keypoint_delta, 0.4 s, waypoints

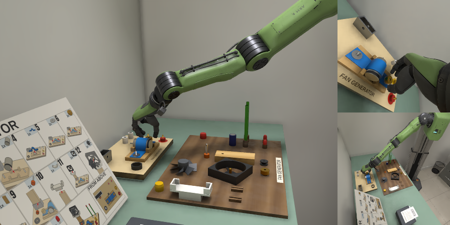R -82 358 1027, 13 92 36, -94 0 35, 33, tips 15 23 124, 24 71 126, 6 71 125, -10 40 66. Base. Camera 428, -1 27 96, 100 3 0

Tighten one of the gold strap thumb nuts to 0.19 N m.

R501511502494502496502502493t500500500i500500500m500501500r500500500 B500500500
